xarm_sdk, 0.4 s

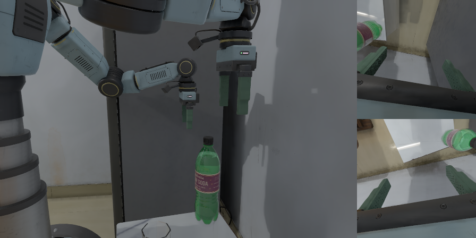R 531 -75 846, 0 0 -100, 0 100 0, 110. L 491 308 726, 0 0 -100, 0 100 0, 110. Camera 350 -578 917, 12 97 -19, 99 -12 0
right.set_servo_cartesian([531.3, -75.4, 846.4, -180.0, 0.0, -180.0])
right.set_gripper_position(850)
left.set_servo_cartesian([490.7, 307.8, 725.9, -180.0, 0.0, 180.0])
left.set_gripper_position(850)

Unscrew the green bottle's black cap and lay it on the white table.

right.set_servo_cartesian([531.0, -75.3, 808.7, -180.0, 0.0, -180.0])
left.set_servo_cartesian([490.6, 308.1, 687.4, -180.0, 0.0, 180.0])
